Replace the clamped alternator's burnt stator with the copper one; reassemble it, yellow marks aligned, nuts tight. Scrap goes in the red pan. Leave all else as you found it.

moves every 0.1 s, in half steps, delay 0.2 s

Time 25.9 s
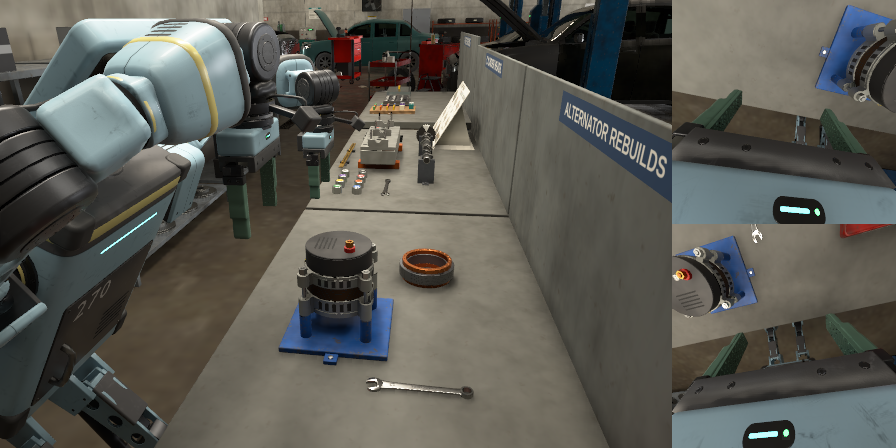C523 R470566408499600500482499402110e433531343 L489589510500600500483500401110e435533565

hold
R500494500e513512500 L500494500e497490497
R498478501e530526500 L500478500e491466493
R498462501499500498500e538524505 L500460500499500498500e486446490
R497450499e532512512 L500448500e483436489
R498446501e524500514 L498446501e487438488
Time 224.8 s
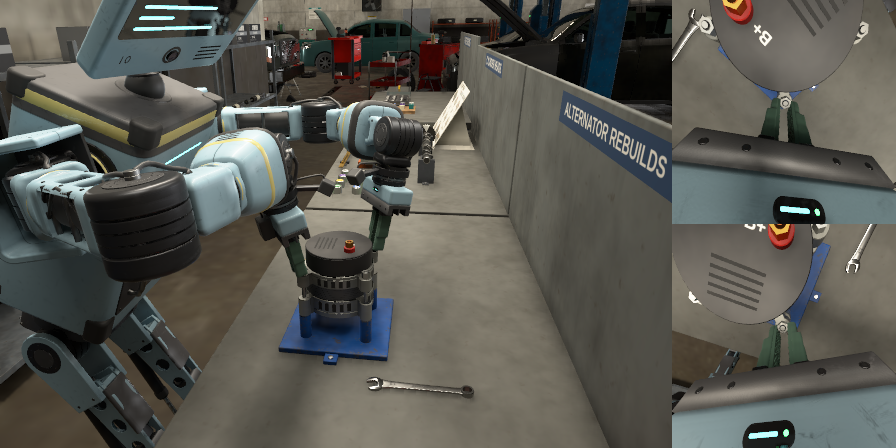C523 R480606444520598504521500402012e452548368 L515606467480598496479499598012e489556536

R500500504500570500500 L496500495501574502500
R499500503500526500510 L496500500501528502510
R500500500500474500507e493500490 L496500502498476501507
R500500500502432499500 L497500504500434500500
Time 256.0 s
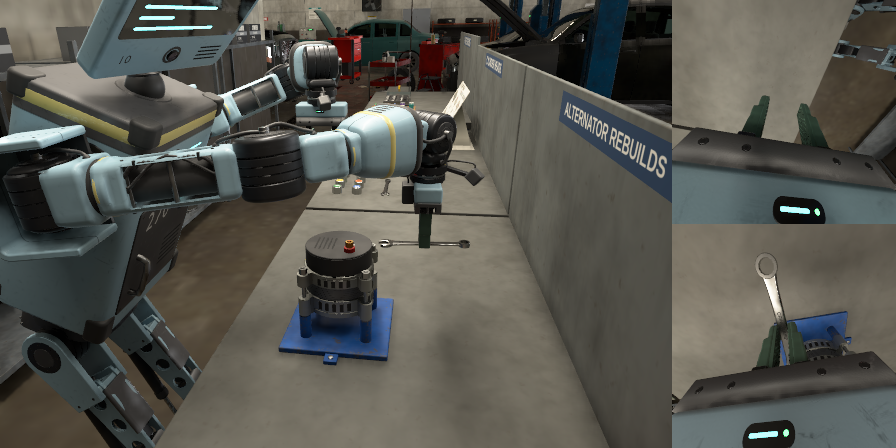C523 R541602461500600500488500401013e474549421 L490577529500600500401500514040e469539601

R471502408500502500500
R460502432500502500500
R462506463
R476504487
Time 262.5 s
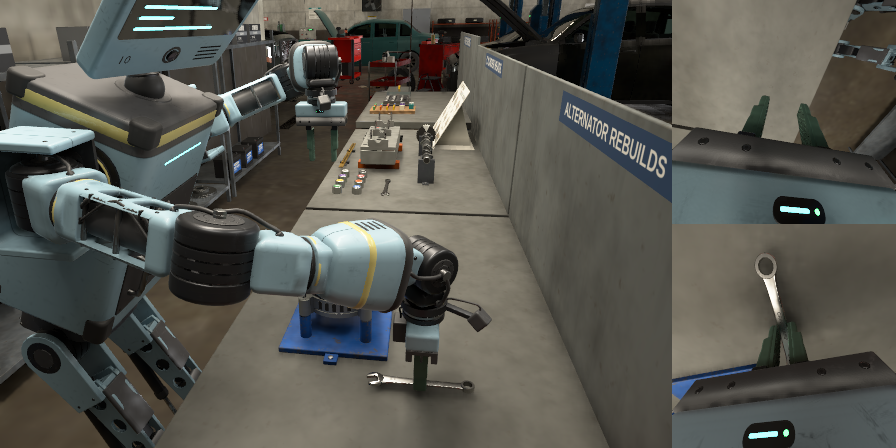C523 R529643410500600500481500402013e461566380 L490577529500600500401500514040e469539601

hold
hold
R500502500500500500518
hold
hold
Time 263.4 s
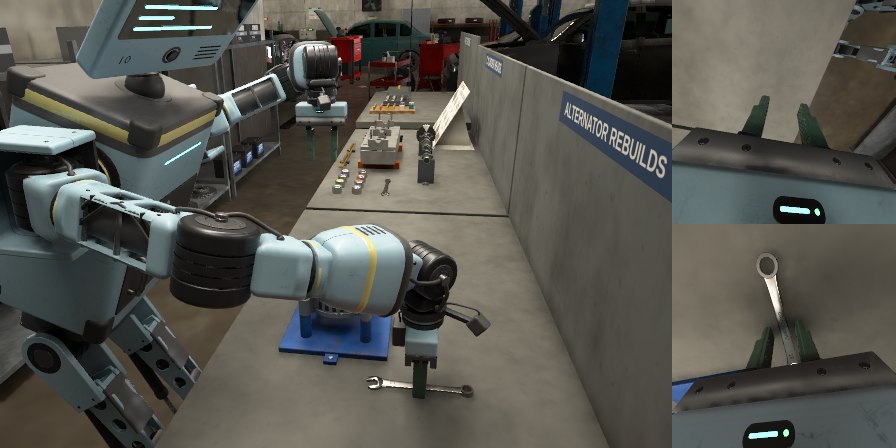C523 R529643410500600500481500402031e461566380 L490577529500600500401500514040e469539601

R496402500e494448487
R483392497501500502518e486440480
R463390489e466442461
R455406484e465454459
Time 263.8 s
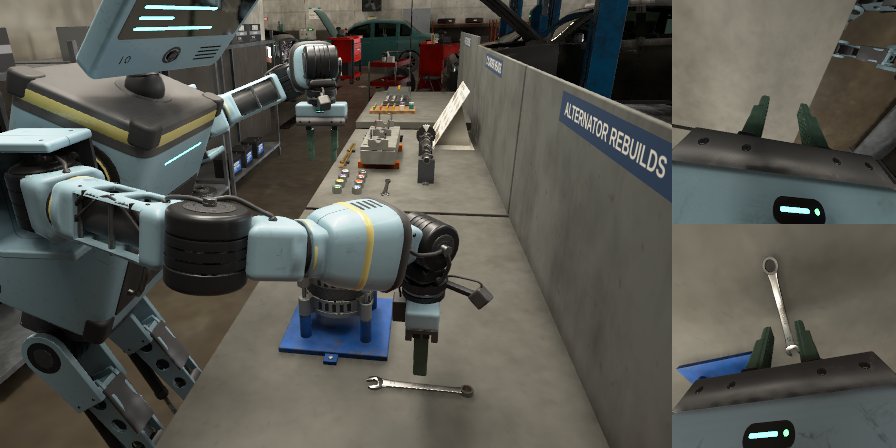C523 R529625410500600500481500402031e459556376 L490577529500600500401500514040e469539601

R461428488e469466468
R474458493
R490482498
hold
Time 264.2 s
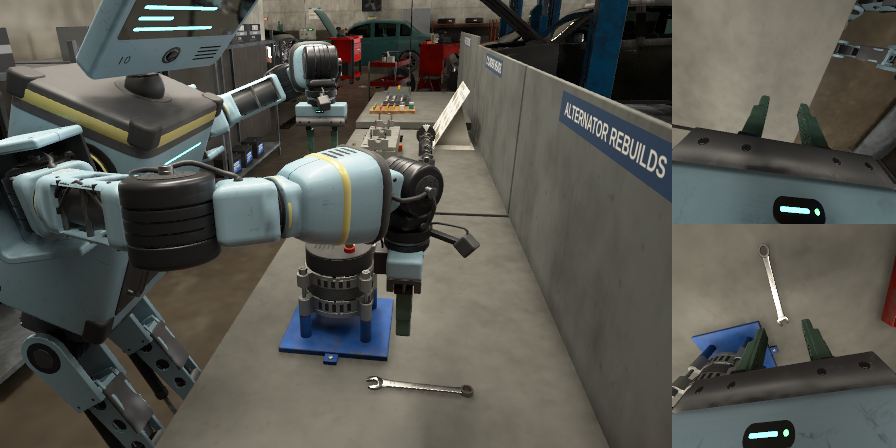C523 R520606407500600500481500402049e453548369 L490577529500600500401500514040e469539601

hold
hold
hold
hold
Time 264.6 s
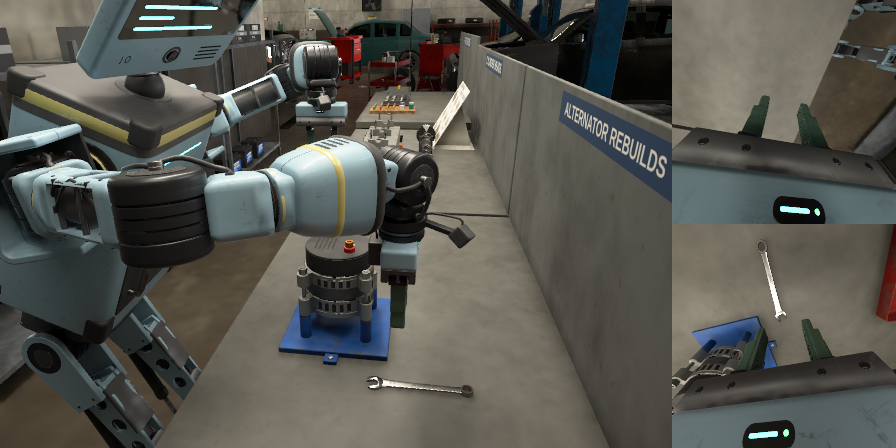C523 R520606407500600500481500402049e453548369 L490577529500600500401500514040e469539601

hold
hold
hold
hold
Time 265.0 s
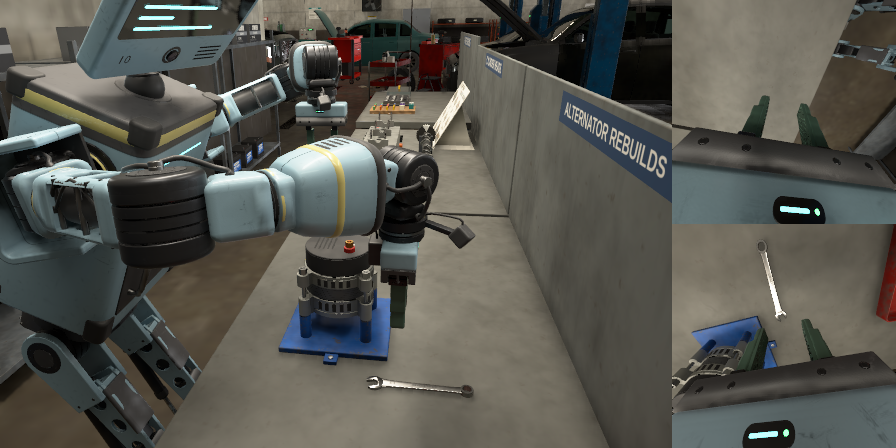C523 R520606407499600500481500402049e453548369 L490577529500600500401500514040e469539601

hold
hold
hold
hold
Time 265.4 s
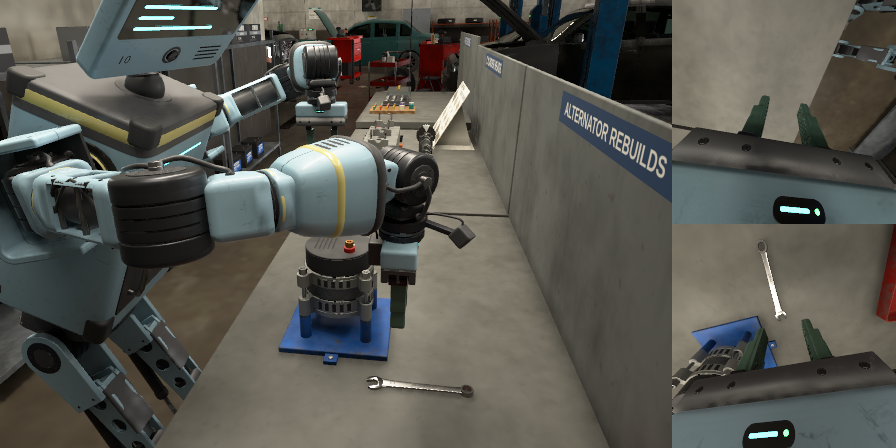C523 R520606407499600500481500402049e453548369 L490577529500600500401500514040e469539601

done
